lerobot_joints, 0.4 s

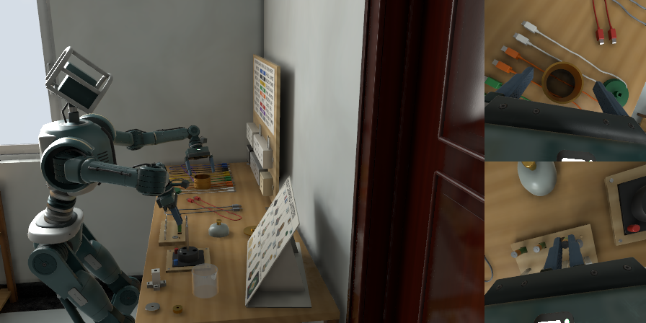R joints 89 32 -105 125 -120 81 100, 392 -85 75, 34 -2 -94, -4 -100 0, 13. L joints 49 60 -35 53 99 -92 91, 499 489 83, 17 -54 -83, -95 -30 0, 109. Torso joints 373. Base. Camera 440 -1783 805, 11 95 -29, 99 -12 -1
{"right_j1.pos": 88.5, "right_j2.pos": 31.7, "right_j3.pos": -104.8, "right_j4.pos": 124.9, "right_j5.pos": -120.3, "right_j6.pos": 81.1, "right_j7.pos": 100.4, "right_grip.pos": 12, "left_j1.pos": 48.9, "left_j2.pos": 60.5, "left_j3.pos": -35.0, "left_j4.pos": 52.8, "left_j5.pos": 98.6, "left_j6.pos": -91.8, "left_j7.pos": 91.2, "left_grip.pos": 99, "t1.pos": 372.7, "forward.pos": 0.0, "left.pos": 0.0, "turn_left.pos": 0.0}

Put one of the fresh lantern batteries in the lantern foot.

{"right_j1.pos": 91.3, "right_j2.pos": 44.9, "right_j3.pos": -104.4, "right_j4.pos": 129.3, "right_j5.pos": -117.3, "right_j6.pos": 84.2, "right_j7.pos": 105.9, "right_grip.pos": 8, "left_j1.pos": 48.9, "left_j2.pos": 60.4, "left_j3.pos": -35.0, "left_j4.pos": 52.8, "left_j5.pos": 98.6, "left_j6.pos": -91.7, "left_j7.pos": 91.1, "left_grip.pos": 99, "t1.pos": 373.3, "forward.pos": -0.2, "left.pos": 0.1, "turn_left.pos": 0.0}
